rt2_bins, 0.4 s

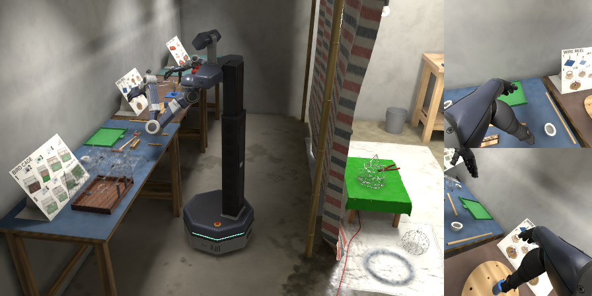R 522 -320 258, 31 28 -91, 67 61 42, 96, tips 15 -12 123, 21 106 124, 4 106 125, -13 107 122, -28 104 102. L 499 157 284, 21 -53 -82, -93 -36 -1, 96, tips 15 12 123, 21 -106 124, 4 -106 125, -13 -107 122, -28 -104 102. Base. Camera -1014 2199 1185, 36 -81 -46, -91 -41 -1

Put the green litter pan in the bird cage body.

0 128 128 128 128 128 128 0 128 128 128 128 128 128 128 128 128 128 128 128 128 128 128 147 144 94 155 130 126 47 128 117 129 128 139 129 128 139 128 128 140 128 128 135 131 128 128 128
